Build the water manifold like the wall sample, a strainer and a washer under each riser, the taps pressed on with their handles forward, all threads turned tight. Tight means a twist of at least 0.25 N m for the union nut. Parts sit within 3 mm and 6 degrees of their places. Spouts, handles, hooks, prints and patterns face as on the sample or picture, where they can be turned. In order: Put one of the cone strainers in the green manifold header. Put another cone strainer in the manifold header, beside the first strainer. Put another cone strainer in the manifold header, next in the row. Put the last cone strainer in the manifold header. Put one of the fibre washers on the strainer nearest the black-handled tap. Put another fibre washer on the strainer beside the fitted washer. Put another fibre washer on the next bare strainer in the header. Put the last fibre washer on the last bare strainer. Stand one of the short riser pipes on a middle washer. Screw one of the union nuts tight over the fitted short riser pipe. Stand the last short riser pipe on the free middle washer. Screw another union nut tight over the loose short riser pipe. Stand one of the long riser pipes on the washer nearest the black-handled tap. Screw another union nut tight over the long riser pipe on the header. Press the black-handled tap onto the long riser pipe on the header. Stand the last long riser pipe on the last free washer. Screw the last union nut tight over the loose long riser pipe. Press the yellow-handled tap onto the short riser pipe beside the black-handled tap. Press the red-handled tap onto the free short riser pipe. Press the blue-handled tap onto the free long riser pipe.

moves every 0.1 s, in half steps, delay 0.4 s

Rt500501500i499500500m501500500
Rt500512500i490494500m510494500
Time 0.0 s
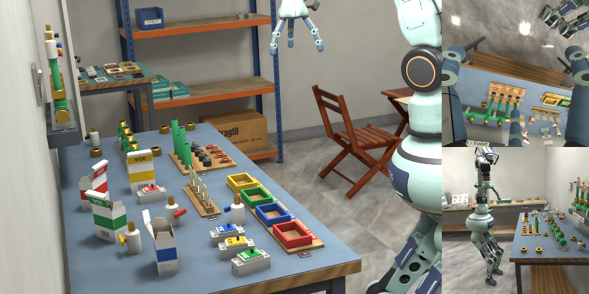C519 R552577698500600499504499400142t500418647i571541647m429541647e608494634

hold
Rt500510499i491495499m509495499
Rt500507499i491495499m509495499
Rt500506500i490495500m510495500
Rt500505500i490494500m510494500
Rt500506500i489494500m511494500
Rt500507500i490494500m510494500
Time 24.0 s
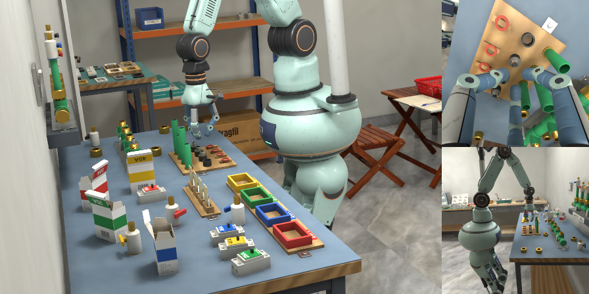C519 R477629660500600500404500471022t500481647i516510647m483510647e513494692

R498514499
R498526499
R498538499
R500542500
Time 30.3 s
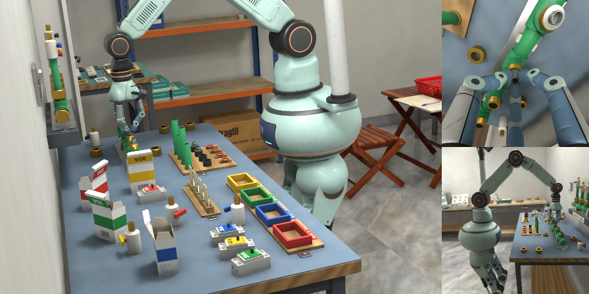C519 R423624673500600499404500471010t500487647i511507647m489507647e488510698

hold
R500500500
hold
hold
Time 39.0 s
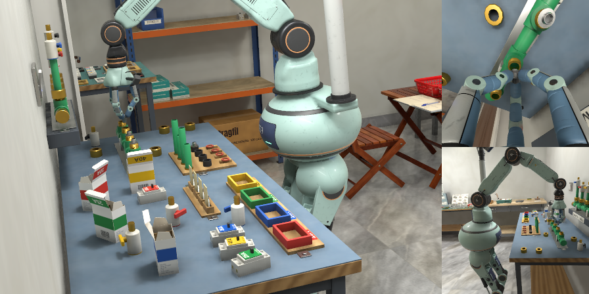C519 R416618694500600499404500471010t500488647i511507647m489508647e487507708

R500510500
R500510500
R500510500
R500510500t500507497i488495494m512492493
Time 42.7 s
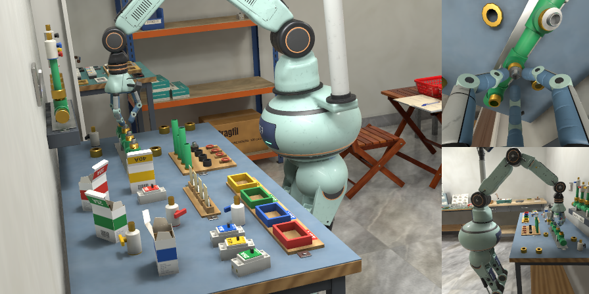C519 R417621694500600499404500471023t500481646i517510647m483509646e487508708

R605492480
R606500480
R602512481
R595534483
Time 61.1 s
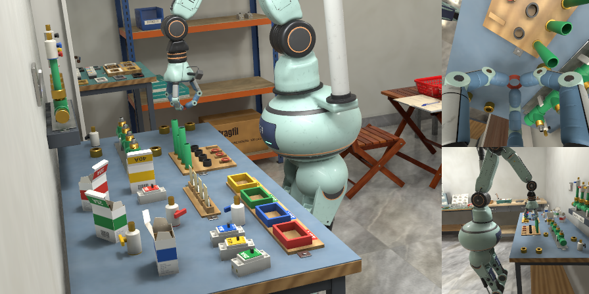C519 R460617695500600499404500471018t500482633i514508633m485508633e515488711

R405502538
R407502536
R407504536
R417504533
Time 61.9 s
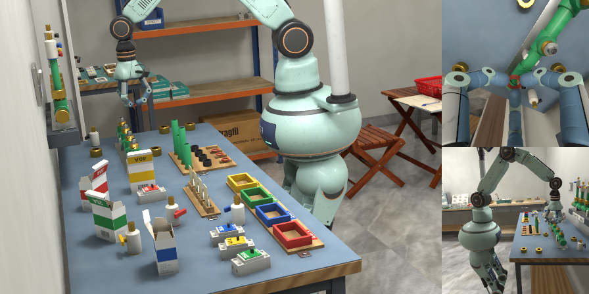C519 R419616712501600499404501470018t500482633i514508633m485508633e491503716

hold
hold
R500500500
hold
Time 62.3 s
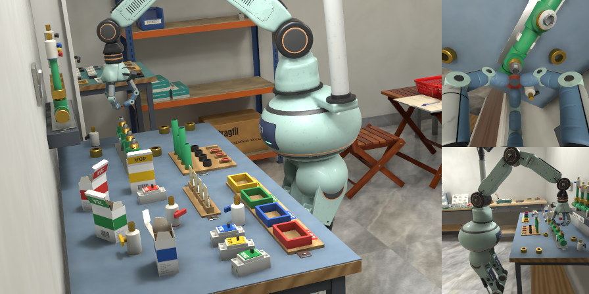C519 R410618716500600499404500470018t500482633i514508633m485508633e484510718

R498504499
R498508499
R500510500i494499497
R500510500
R500512500
R500512500
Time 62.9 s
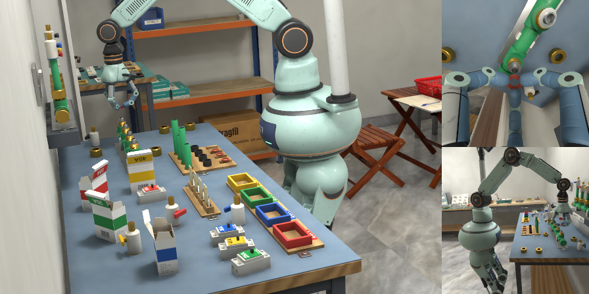C519 R410618715500600500404500470018t500482633i514508633m485508633e483510718

R500510500
R500510500
R500510500i495497497
R500510500
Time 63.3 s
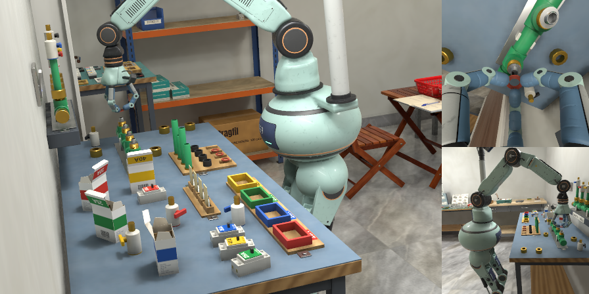C519 R410621715500600500404500470018t500482633i513509633m485508633e483511718

R500510500
R500510500
R500510500i496496496
R500510500
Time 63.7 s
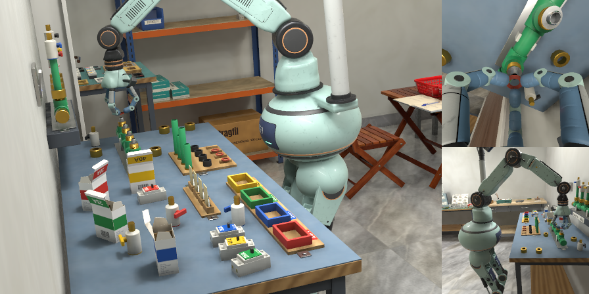C519 R410623715500600500404500470018t500482633i513509633m485508633e482512718

R500510500
R500510500
R500510500
R500510500
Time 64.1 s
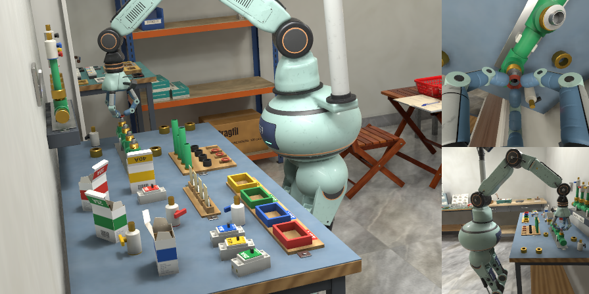C519 R409625715500600500404500470018t500482633i513509633m485508633e481513718

R500510500
R500510500
hold
R500498500
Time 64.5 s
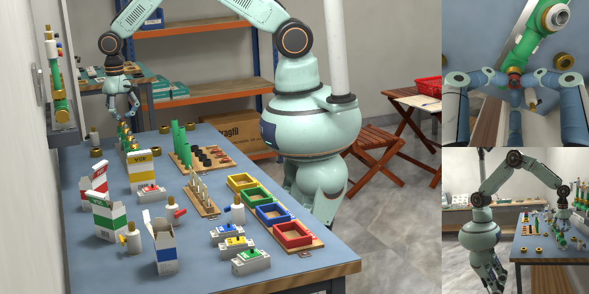C519 R409627715500600500404500470018t500481633i513508632m486508633e480514718

hold
hold
hold
hold
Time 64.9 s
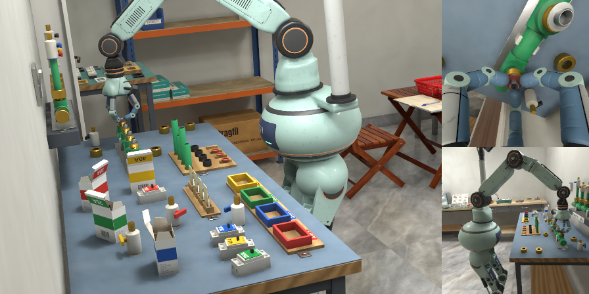C519 R409629715500600500404500470018t500481633i514508632m486509632e479515718

hold
Rt500503498i496498498m503497497
Rt500501499i498499499m501499499
Rt500499500i501500500m499500500
Rt500497500i503501500m498502500
Rt500495500i505503500m496503500
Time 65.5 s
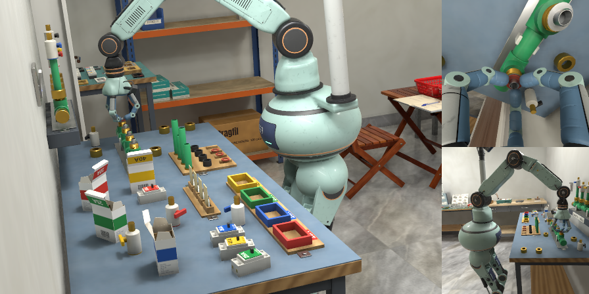C519 R409629715500600500404500470018t500481633i514508632m486509632e479515718

Rt500495500i506504500m494504500
Rt500497500
Ri503502501
hold
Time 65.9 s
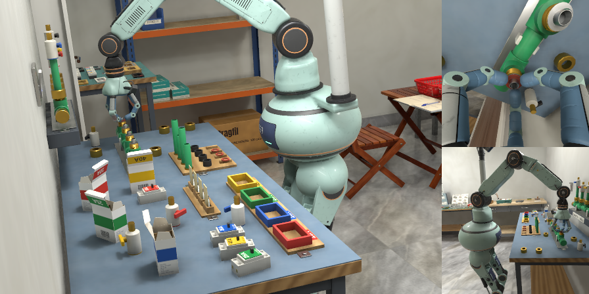C519 R409629715500600500404500471021t500479633i515508632m485509632e479515718

Rm499500500
hold
Rt500501500
R500498500
R502488501
R502474501
R512456493
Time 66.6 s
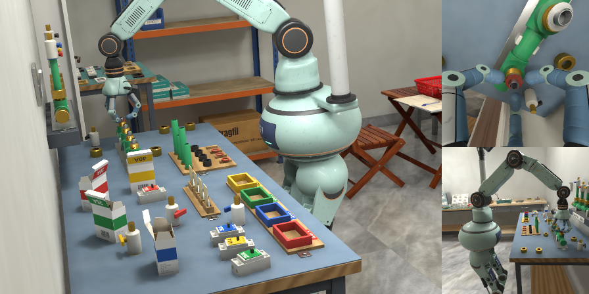C519 R409629715500600500404500471033t500475633i521512633m479512632e479515718

R527440485
R552444472
R575460460
R587478454
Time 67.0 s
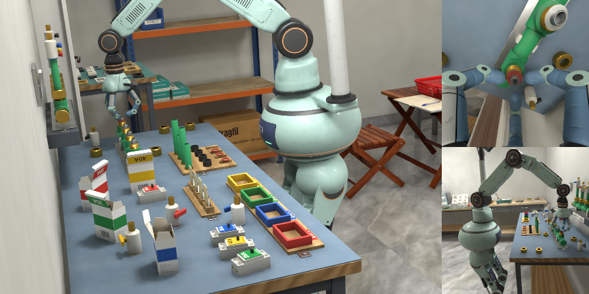C519 R410625715500600500404500471032t500476633i521512633m479512632e481513718

R594492452
R594498452
R592500451
R592502451
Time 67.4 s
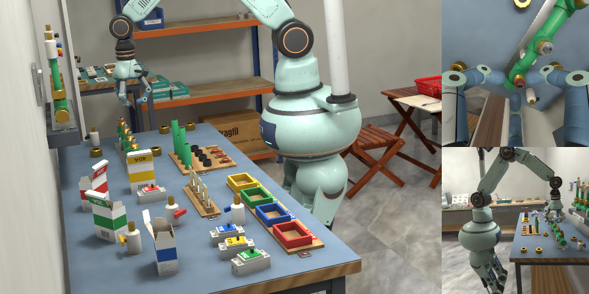C519 R423614708499600500404499471032t500476633i521512633m479512632e492502716

R595502450
R594502452
R594504452
R592512453
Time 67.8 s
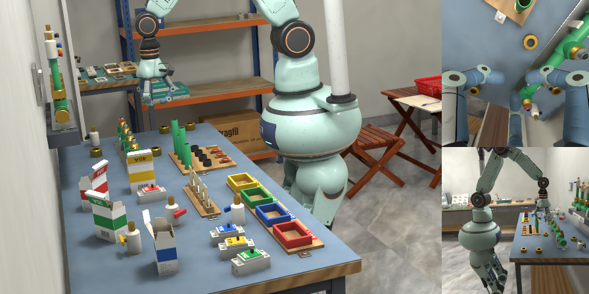C519 R444614698499600500404499471032t500476633i521512633m479512632e505493712

R590522452
R585538455
R577552459
R557564470
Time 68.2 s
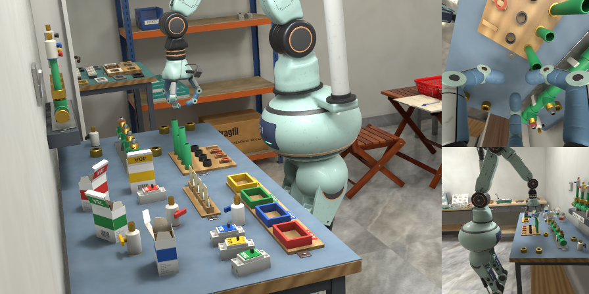C519 R465615687499600500404499471032t500476633i521512633m479512632e517487709

R535570481
R517562491
R507544496
R502524499
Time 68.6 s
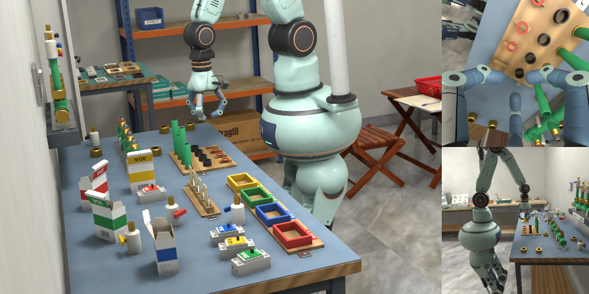C519 R483624678499600501404500471032t500476633i521512633m479512632e521487704

hold
hold
R499514502
R499530502
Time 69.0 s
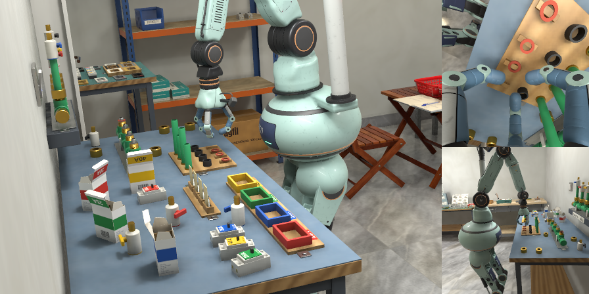C519 R486636676500600500404500471032t500476633i521512633m479512632e512493696

R500542500
R500544500
R500536500
R500522500
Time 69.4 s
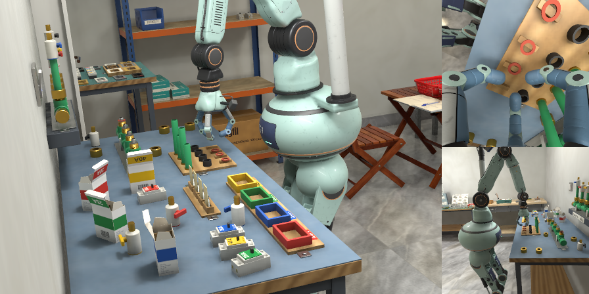C519 R486639676500600500404500471032t500476633i521512633m479512632e510494695

R500510500
hold
hold
hold
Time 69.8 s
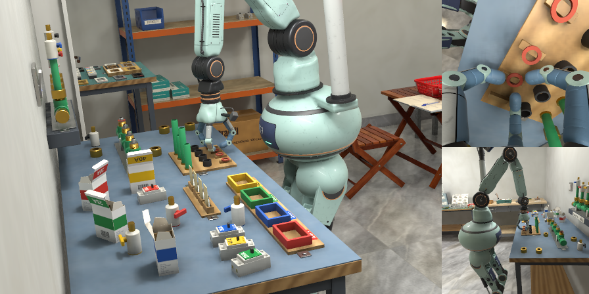C519 R486647676500600500404500471032t500476633i521512633m479512632e503500690

Rt500505500i495498500m504498500
hold
Rt500505500i495497500m504498500
Rt500504500i496497500m504497500
Rt500503500i496497500m504497500
Rt500504500i495497500m504497500
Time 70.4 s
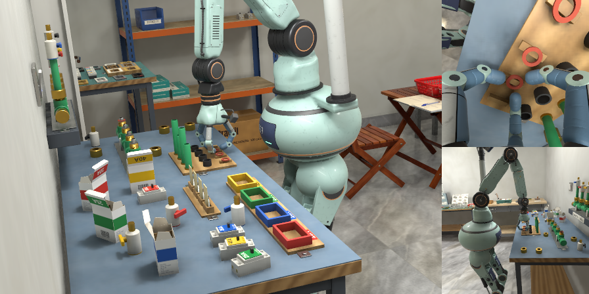C519 R486648676500600500404500471030t500477633i520511633m479512632e502501689

Rt500500499i499499499m501500499
Rt500502498i496498497m504498497
Rt500503497i495497495m505497496
hold
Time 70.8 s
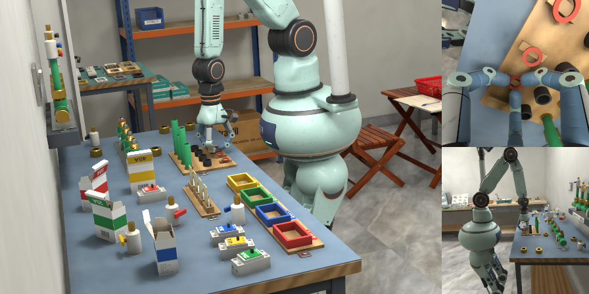C519 R486648676500600500404500471018t500483633i514508633m484509633e503501689

R500494500i495498496
R500486500i495498497
R498468501
R496448501
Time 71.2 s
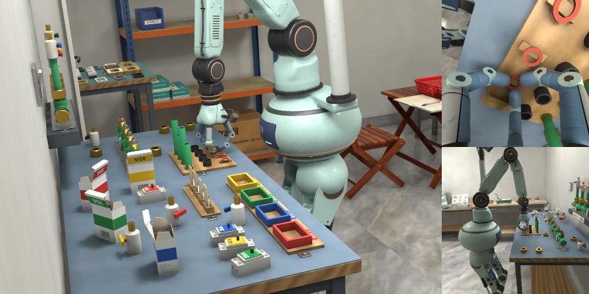C519 R486648676500600500404500471018t500483633i514508633m484509633e503501689

R486428504
R472412508
R455412511
R434418517
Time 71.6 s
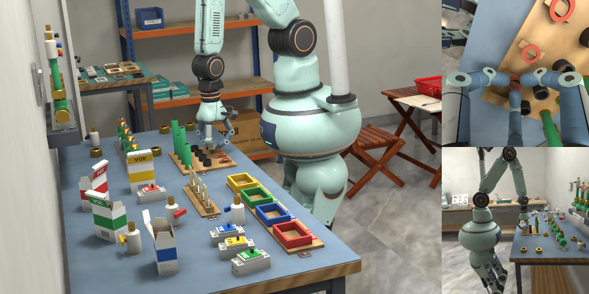C519 R486644676500600500404500471018t500483633i514508633m484509633e505498691

R420436522
R404450525
R400468526
R396482527
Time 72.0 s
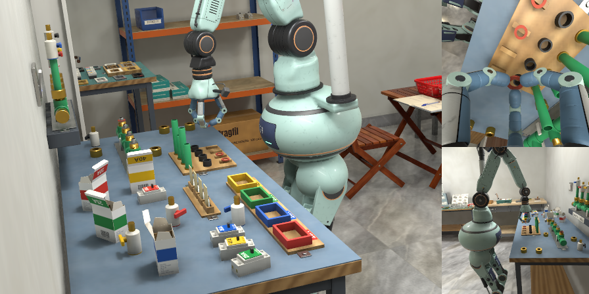C519 R480626678500600499404500471018t500483633i514508633m484509633e517489702

R396492527
R393496528
R393496528
R393498528
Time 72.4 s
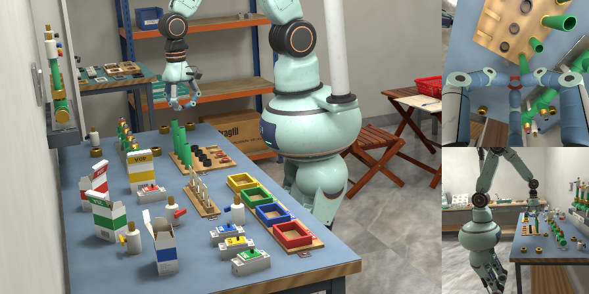C519 R460614683500600499404500471018t500483633i514508633m484509633e515489707

R398502527
R411510523
R434520517
R466528508
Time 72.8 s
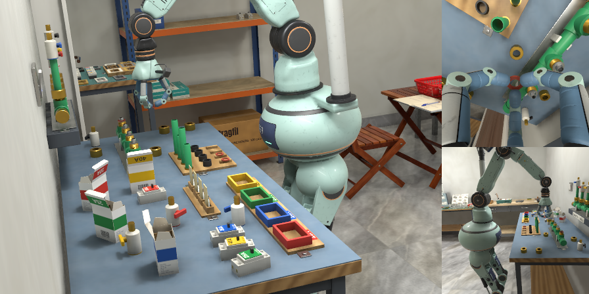C519 R437613689501600499404501471018t500483633i514508633m484509633e502496707

R489524503
hold
hold
hold
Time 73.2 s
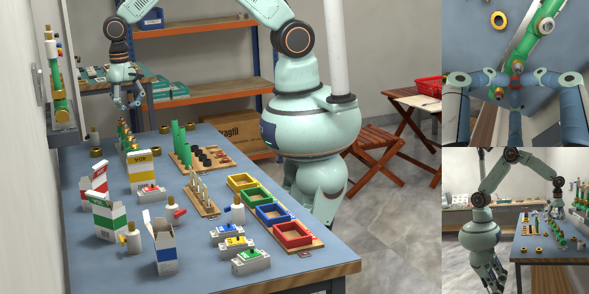C519 R418615694501600499404501470018t500483633i514508633m484509633e489506708

hold
R502504499
R502508499
R502510501
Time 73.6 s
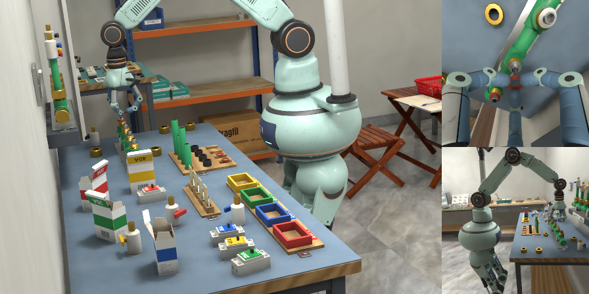C519 R416618694500600500404500470018t500483633i514508633m484509633e487508708

R500510500
R500510500
R500510500
R502510501
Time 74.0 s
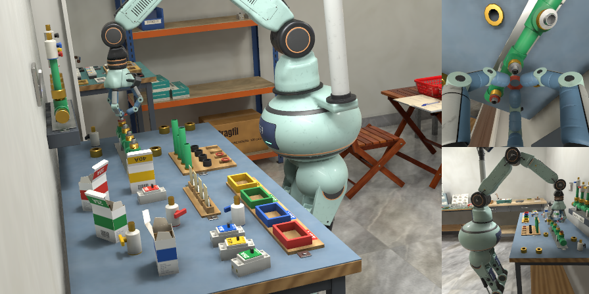C519 R417619694500600500404500470018t500483633i514508633m484509633e487508708

R500512500
R500512500
R500510500
R500510500
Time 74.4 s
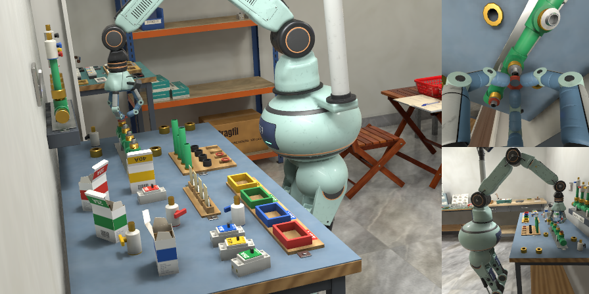C519 R417621694500600500404500470018t500483633i514508633m484509633e486509708

R500510500
R500510500t500502499m506497496
R500510500
R500510500
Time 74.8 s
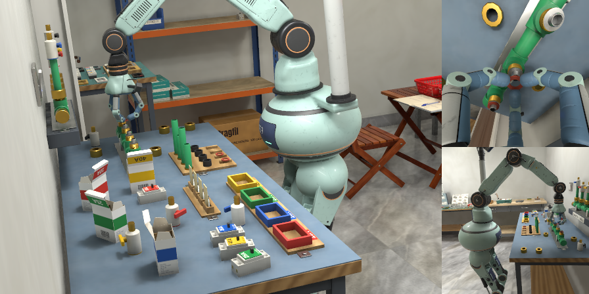C519 R417624694500600500404500471018t500483633i514508633m484509633e485510708

R500512500
R500512500
R500510500
R500510500
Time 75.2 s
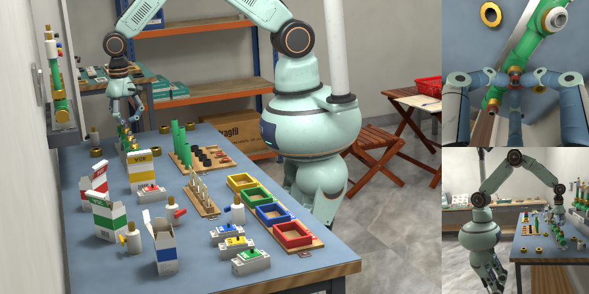C519 R417626694500600500404500471018t500483633i514507633m484509632e484511708

R500510500
R500508500
R500498500
hold
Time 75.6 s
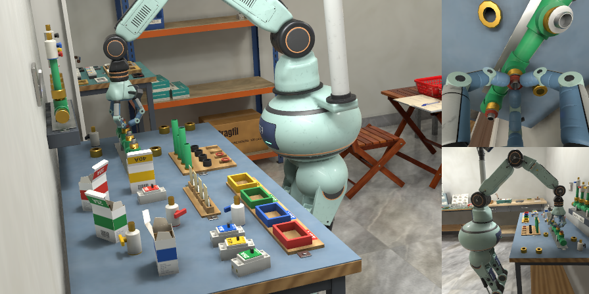C519 R417628694500600500404500471018t500483633i514507633m484509632e483512707

hold
hold
hold
hold
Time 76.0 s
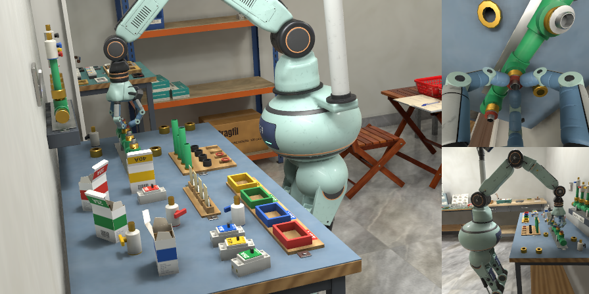C519 R417629694500600500404500471018t500482633i514508633m485509632e483512707

Rt500502499i497499499m502498498
Rt500500499i499500500m501500500
Rt500498500i502501500m498501500
Rt500495500i504502500m496502500
Rt500493500i507504500m495503500
Rt500495500
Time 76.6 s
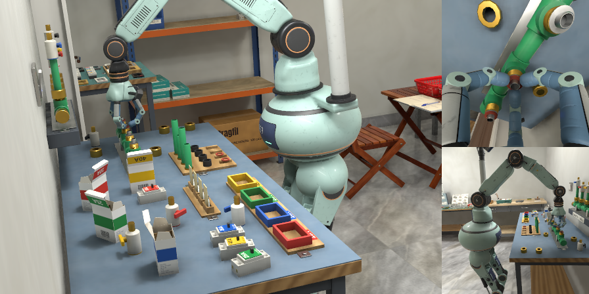C519 R417629694500600500404500471018t500482633i514508633m485508632e483512707

Rt500498500
Rm499501501
hold
hold
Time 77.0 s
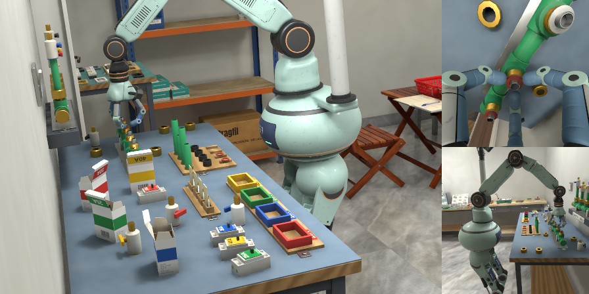C519 R417629694500600500404500471029t500476633i519510633m481511632e483512707

Rm499500500
hold
R500492500
R500480500
R505462497
R512444495
R531434489
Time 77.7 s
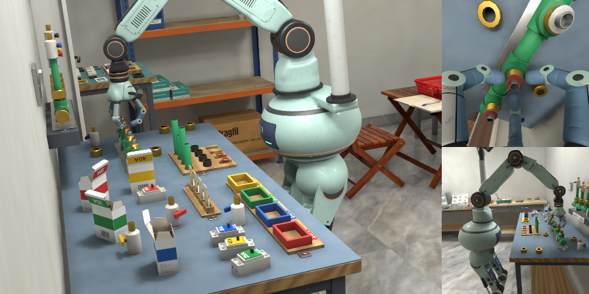C519 R417629694500600500404500471033t500476633i521512633m479512633e483512707

R555436479
R574452470
R586474466
R593492464
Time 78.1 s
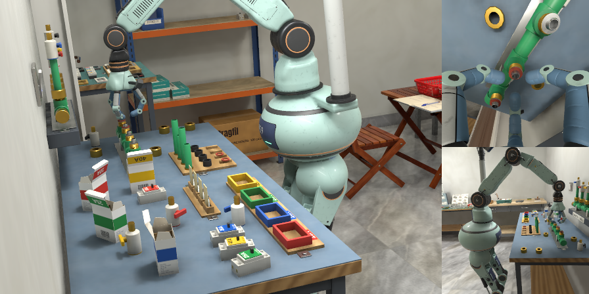C519 R419619693500600500404500471033t500476633i521512633m479512633e487508708

R593504462
R593512464
R595516464
R593518464
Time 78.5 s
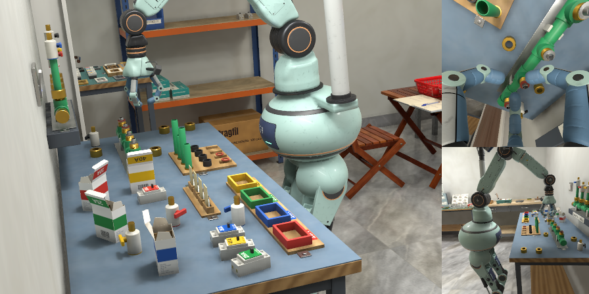C519 R436610687499600500404499471033t500476633i521512633m479512633e501496707

R591520463
R591522463
R591526463
R588536466
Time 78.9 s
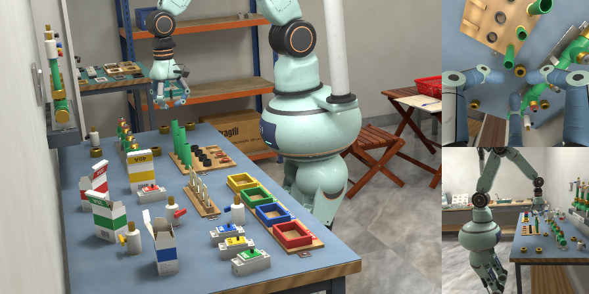C519 R456613679499600500404499471033t500476633i521512633m479512633e512490705

R581548468
R566560474
R543566482
R524560489
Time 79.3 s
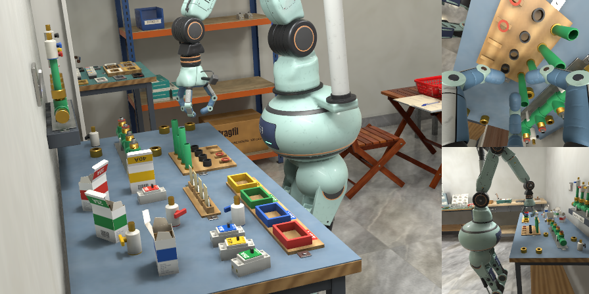C519 R477618671499600500404499471033t500476633i521512633m479512633e520487702

R510546495
R502526499498500499500
R499510502
hold
